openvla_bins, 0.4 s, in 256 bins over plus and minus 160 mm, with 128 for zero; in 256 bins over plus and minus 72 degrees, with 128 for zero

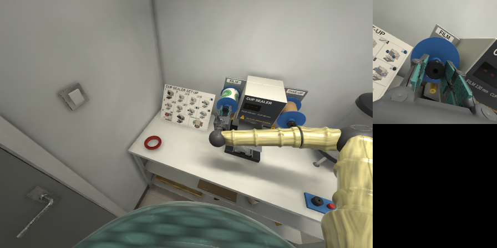R 239 -82 836, 36 -67 65, 90 8 -42, 39. Base. Camera 840, 0 -70 -72

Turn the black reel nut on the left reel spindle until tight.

128 128 128 159 70 184 79 128 128 128
